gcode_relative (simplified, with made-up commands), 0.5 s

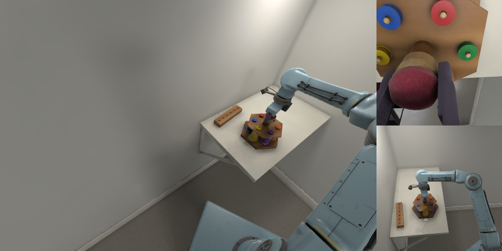R 645 62 147, 0 1 -100, 93 -38 0, 46. Base. Camera 9 218 655, 59 28 -76, 43 -90 0

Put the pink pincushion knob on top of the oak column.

G91 G1 X-19.3 Y-12.8 Z0.2 A0.0 B0.2 C-61.5 S36.2
